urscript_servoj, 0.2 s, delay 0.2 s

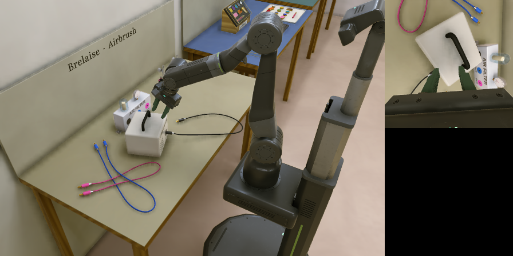R joints -15 15 101 0 41 -72, 510 58 177, 36 10 -93, 93 -7 36, 40. Torso joints 432. Base. Camera -162 957 998, 38 -67 -63, -87 -50 1
servoj([-0.2697, 0.2659, 1.7690, 0.0049, 0.7194, -1.2522])
rq_move(162)
set_torso([0.432])
set_base([0.000, 0.000, 0.0000])

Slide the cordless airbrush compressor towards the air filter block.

servoj([-0.2833, 0.3155, 1.6499, 0.0421, 0.7903, -1.6417])
